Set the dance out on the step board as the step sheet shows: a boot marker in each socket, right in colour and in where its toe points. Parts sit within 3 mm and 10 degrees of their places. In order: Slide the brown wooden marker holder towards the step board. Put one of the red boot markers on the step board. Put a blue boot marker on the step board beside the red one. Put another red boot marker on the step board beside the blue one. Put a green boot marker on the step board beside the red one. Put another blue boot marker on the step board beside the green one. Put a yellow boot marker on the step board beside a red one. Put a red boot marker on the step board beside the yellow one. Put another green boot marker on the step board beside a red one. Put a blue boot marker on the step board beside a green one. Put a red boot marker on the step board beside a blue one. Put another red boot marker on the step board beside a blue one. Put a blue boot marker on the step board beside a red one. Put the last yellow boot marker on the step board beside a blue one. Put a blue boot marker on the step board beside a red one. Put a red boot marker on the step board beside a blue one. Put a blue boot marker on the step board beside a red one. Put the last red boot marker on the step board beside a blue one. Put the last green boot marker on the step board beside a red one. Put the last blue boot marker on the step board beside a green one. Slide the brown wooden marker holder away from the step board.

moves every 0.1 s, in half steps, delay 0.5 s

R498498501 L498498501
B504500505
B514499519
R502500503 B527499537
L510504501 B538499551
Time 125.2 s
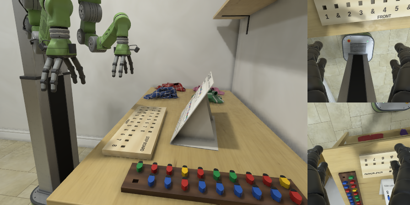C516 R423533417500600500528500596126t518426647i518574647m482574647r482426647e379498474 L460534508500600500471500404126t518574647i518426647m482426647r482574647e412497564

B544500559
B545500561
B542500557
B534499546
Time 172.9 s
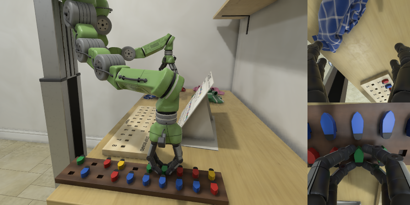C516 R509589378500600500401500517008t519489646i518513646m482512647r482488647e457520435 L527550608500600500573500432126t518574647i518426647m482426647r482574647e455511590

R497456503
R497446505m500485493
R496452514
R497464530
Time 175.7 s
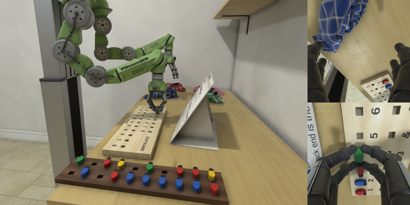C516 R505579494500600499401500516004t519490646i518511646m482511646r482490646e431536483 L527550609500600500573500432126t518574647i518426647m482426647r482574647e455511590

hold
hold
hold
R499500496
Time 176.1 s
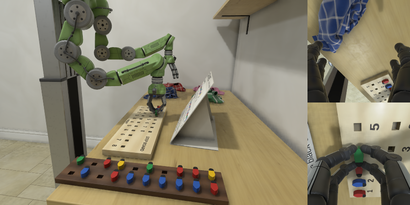C516 R505582497500600500401500516004t519490646i518511646m482511646r482490646e431538484 L527550609500600500573499432126t518574647i518426647m482426647r482574647e455511590

hold
hold
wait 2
R499500498
R499504498
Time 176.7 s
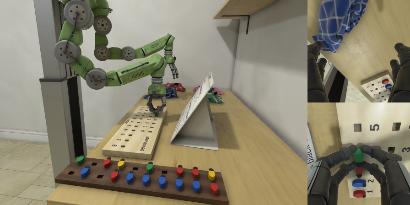C516 R505583497500600500401500516004t519490646i518511646m482511646r482490646e431538483 L527550609500600500573499432126t518574647i518426647m482426647r482574647e455511590

R497508499
R497510499
R498510501
R498510501
R497510499
R499510498
R497508499
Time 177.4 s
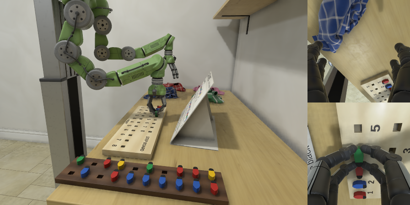C516 R505584496500600500401500516004t519490646i518511646m482511646r482490646e431539483 L527550609500600500573499432126t518574647i518426647m482426647r482574647e455511590

hold
hold
hold
Rt500505498i500492497m500492497r500509497
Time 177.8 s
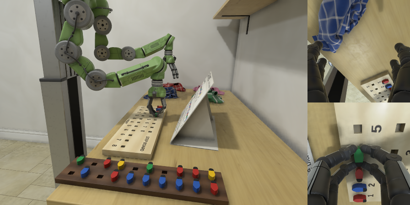C516 R505586497500600500401500516004t519490646i518511646m482511646r482490646e430540483 L527550609500600500573499432126t518574647i518426647m482426647r482574647e455511590

R497498499t500501500i500499500m500499500r500501500
Rt500499500i500501500m500501500r500499500
Rt500499500i500501500m500501500r500499500
Rt500498499i500502499m500502499r500498499
R500498500t500498500i500503500m500502500r500498500
R500486500t500497500i500503500m500503500r500497500
R499474498500502500500t500497500r500497500
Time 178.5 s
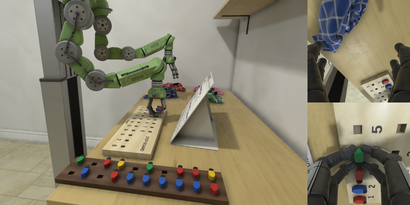C516 R505587497500600500401500516008t519488646i518512646m482512646r482488647e430540483 L527550609500600500573499432126t518574647i518426647m482426647r482574647e455511590

R496468487500514500500i500502500m500502500
R493468471500528500500t500498500r500498500
R490474449500548500500m500501500
R486482425500566500500i500501501
R483490402500574500500
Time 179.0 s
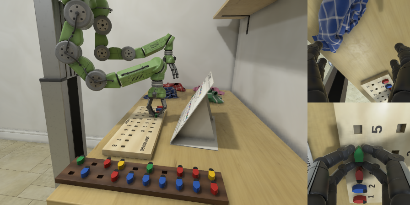C516 R505585497500600500401500516013t519485646i518515646m482515646r482485646e431539483 L527550609500600500573499432126t518574647i518426647m482426647r482574647e455511590

R481496388500576500500
R479500383499576503500
R481500382499576503500
R481500382498576501500e511498482
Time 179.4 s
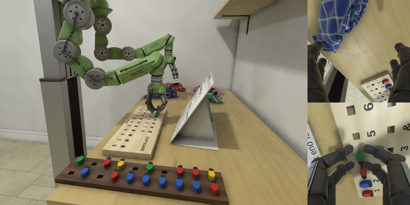C516 R503579488500600500410500543017t519483646i518516646m482516646r482483646e429538482 L527550609500600500573499432126t518574647i518426647m482426647r482574647e455511590

R481500382498578501500e514496479
R479500383498576501500e521498472
R479500383498576501500
R481498380498576501500
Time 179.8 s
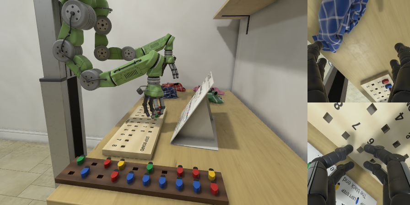C516 R499578464500600501448499586018t519483646i518517647m482517646r482483646e428539478 L527550609500600500573499432126t518574647i518426647m482426647r482574647e455511590

R481498382496576501500
R481500382496576501500
R481498380498576501500
R481496380498576501500
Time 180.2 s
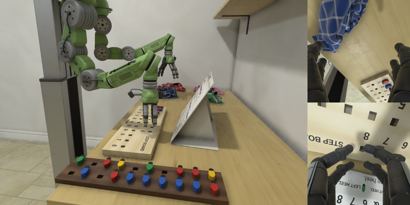C516 R495578438500600501505499600018t519483646i518517647m482517646r482483646e431538472 L527550609500600500573499432126t518574647i518426647m482426647r482574647e455511590

R479498381498576501500
R479498383497576499500
R482500384496576499500
R484512398496576501500
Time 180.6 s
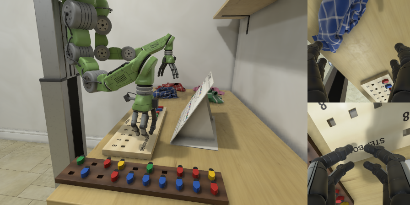C516 R491578412500600501559499581018t519483646i518517647m482517646r482483646e438538460 L527550609500600500573499432126t518574647i518426647m482426647r482574647e455511590

R486524416497572499500
R490528442497556499500
R493524464497538499500
R497512484497520499500
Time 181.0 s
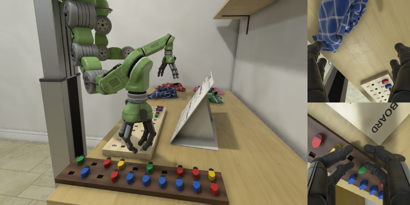C516 R487578386500600501594500535018t519483646i518517647m482517646r482483646e443534444 L527550608500600500573499432126t518574647i518426647m482426647r482574647e455511590

hold
hold
hold
hold
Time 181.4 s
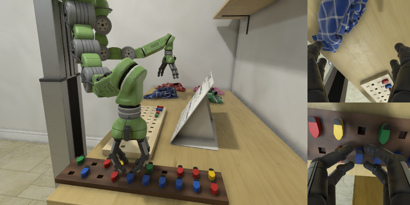C516 R484584369500600501599501488018t519483646i518517647m482517646r482483646e445531434 L527550608500600500573500432126t518574647i518426647m482426647r482574647e455511590

hold
R499498503
hold
hold
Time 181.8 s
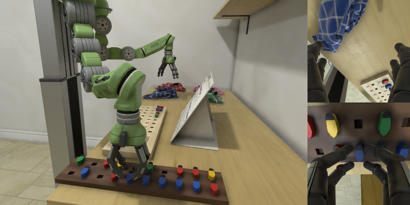C516 R484585368500600500598500482018t519483646i518517647m482517646r482483646e445531434 L527550608500600500573500432126t518574647i518426647m482426647r482574647e455511590

R499510503t500502501i500496500m500498501r500502501
R499522503t500504501i500494500m500496501r500504501
R499518503t500504500i500494500m500496500r500505500
R499506503t500506500i500494500m500494500r500506500
Rt500506500i500494500m500494500r500506500
Rt499500500i500499500m500497500r500501500
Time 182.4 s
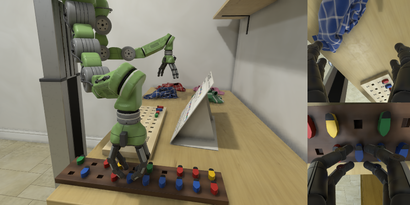C516 R484585368500600500598500483018t519483646i518517647m482517646r482483646e445531434 L527550608500600500573500432126t518574647i518426647m482426647r482574647e455511590

Rt500504498i500491496m500493497r500508497
R498498501t500509495i500485492m500487493r500514493
R498486501t500511495i500484492m500486493r500516492
R498470501t500509496i500488495m500489495r500513494
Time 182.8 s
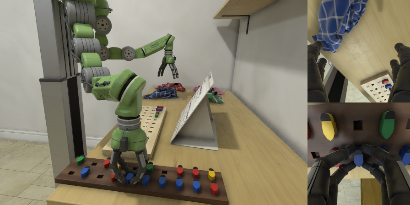C516 R484589368500600500599500483007t519488647i518511648m482512647r482488647e445532434 L527550608500600500573500432126t518574647i518426647m482426647r482574647e455511590

R499454503r500512495
R499446504500498500500
R500452515500486500500i500487494
R503464528500468500500t500510496i500485493m500487494r500514494
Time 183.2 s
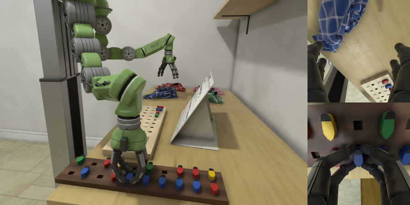C516 R484588368500600500598500483005t519489647i518510647m482510646r482489647e445532434 L527550608500600500573500432126t518574647i518426647m482426647r482574647e455511590

R507476554501446502500t500511495i500484492m500485493r500516493
R510484579501426502500i500483492m500484493r500516492
R513492599500418500500m500485493
R516496615500416500500
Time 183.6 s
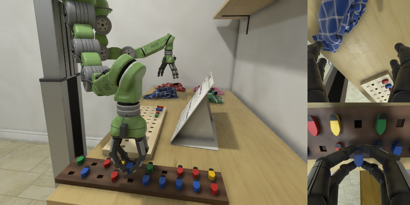C516 R484578369500600500599499487005t519489647i518510647m482511646r482489647e445530434 L527550608500600500573500432126t518574647i518426647m482426647r482574647e455511590

R516500621503416501500
R516500621503414501500
R518500620503414501500
R518502620503416501500
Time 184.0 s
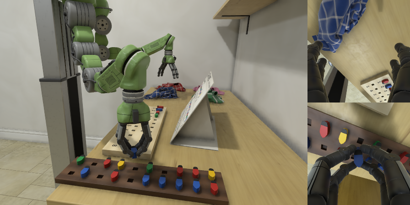C516 R487574385500600499593500537004t519489646i518510647m482510646r482489646e443534445 L527550608500600500573500432126t518574647i518426647m482426647r482574647e455511590

R518502620503416501500
R516500621503414501500
R516500621503414501500
R516502621502416499500
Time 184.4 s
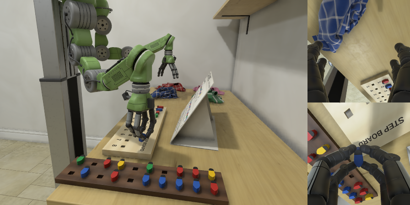C516 R491574411500600499552501585004t519489646i518510647m482510646r482489646e437537462 L527550609500600500573500432126t518574647i518426647m482426647r482574647e455511590

R517500618502416499500
R517500618503414501500
R517502618503416501500
R517504618502416499500
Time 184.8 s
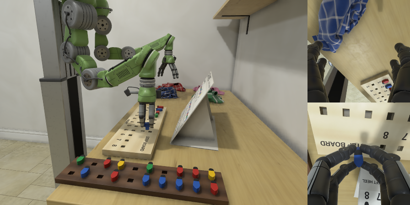C516 R495574438500600499490501599004t519489646i518510647m482510646r482489646e431536473 L527550609500600500573500432126t518574647i518426647m482426647r482574647e455511590

R513514605502416499500
R511526587503420501500
R507534563504436499500e500494506 Le502502499
R504536539504458499500
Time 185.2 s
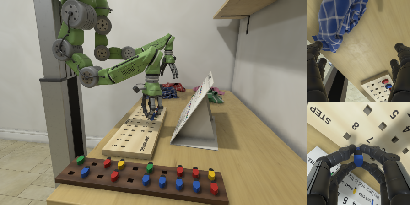C516 R499574464500600499433501574004t519489646i518510647m482510646r482489646e427535479 L527550609500600500573500432126t518574647i518426647m482426647r482574647e455511590

R502524518502480499500
R499510504
Rt499510495i500486493m500487494r500514494
Rt499508497i500488495m500490496r500511496
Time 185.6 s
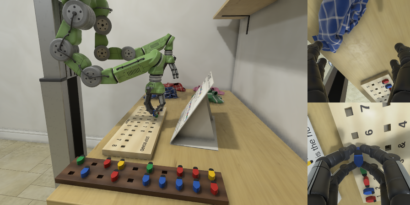C516 R502578482499600499405500530004t519489646i518510647m482510646r482489646e428535481 L527550609500600500573500432126t518574647i518426647m482426647r482574647e455511590

hold
hold
hold
hold
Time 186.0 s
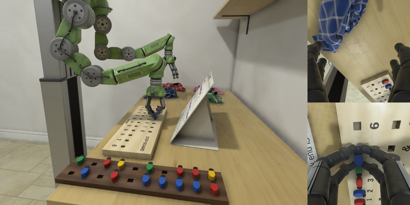C516 R503582485500600500401500517004t519489646i518510647m482510646r482489646e427535482 L527550609500600500573499432126t518574647i518426647m482426647r482574647e455511590

R497498497
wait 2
R500500500
R499502498
R499502496
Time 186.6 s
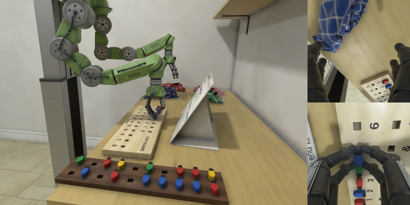C516 R503583485500600500401500517005t518489647i518510647m482511646r482489647e427535481 L527550609500600500573499432126t518574647i518426647m482426647r482574647e455511590

R501504496
R499508498
R497510499
R497510499
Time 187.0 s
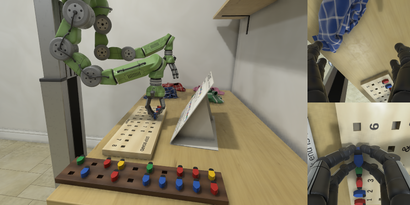C516 R503583485500600500401500517005t518489647i518510647m482511646r482489647e427535481 L527550609500600500573499432126t518574647i518426647m482426647r482574647e455511590

R498510501
R500510500
R499510498
R497508499
